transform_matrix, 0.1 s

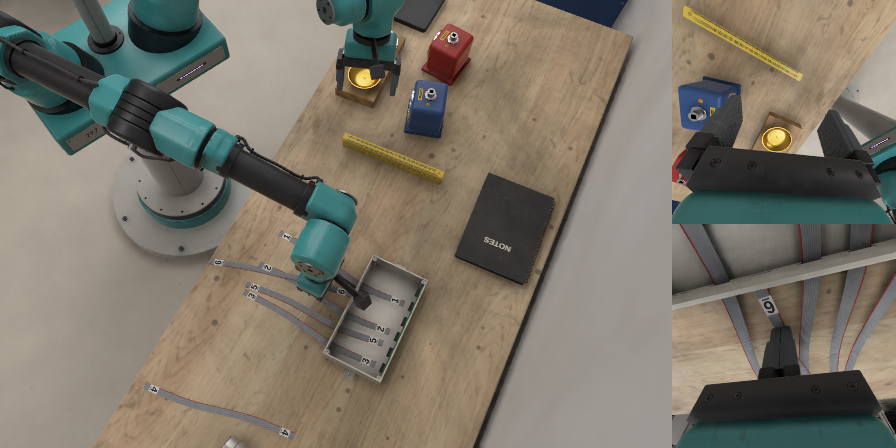R 818 19 13, -1 0 -100, 38 -92 0, 0. L 591 319 172, 22 -23 -95, -72 -70 1, 94. Camera 1109 -176 1144, -30 24 -92, 63 78 0
right matrix: 0.923 0.384 -0.009 0.818 0.384 -0.923 -0.004 0.019 -0.010 0.000 -1.000 0.013; gripper: 0.000
left matrix: 0.662 -0.717 0.217 0.591 -0.679 -0.697 -0.233 0.319 0.318 0.007 -0.948 0.172; gripper: 0.094

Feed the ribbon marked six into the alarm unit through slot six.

right matrix: 0.951 0.310 -0.009 0.818 0.310 -0.951 -0.003 0.021 -0.010 0.000 -1.000 0.019
left matrix: 0.662 -0.718 0.217 0.591 -0.679 -0.697 -0.233 0.319 0.318 0.007 -0.948 0.172
